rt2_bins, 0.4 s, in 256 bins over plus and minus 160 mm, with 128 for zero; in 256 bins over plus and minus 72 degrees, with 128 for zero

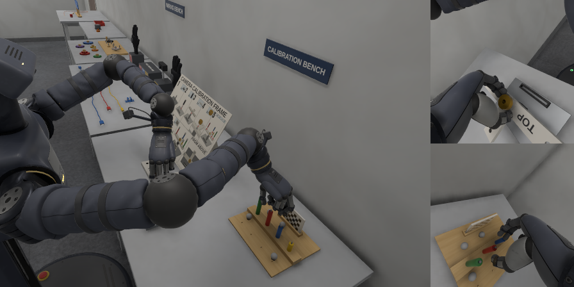R 651 -360 107, 0 1 -100, 50 -86 -1, 40, tips 15 20 124, 24 75 126, 6 75 126, -10 40 66, -22 39 60. L 383 -112 121, -2 0 -100, 38 92 -1, 36, tips 15 -21 124, 23 -73 126, 6 -72 125, -10 -40 63, -22 -40 57. Base. Camera 192 -737 683, 44 70 -55, 87 -49 8

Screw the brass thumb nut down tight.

0 128 128 128 128 128 128 149 128 128 128 128 128 128 128 128 128 128 128 128 128 128 128 128 127 128 129 127 199 161 128 128 128 128 128 128 128 128 128 128 128 130 128 128 129 128 128 128
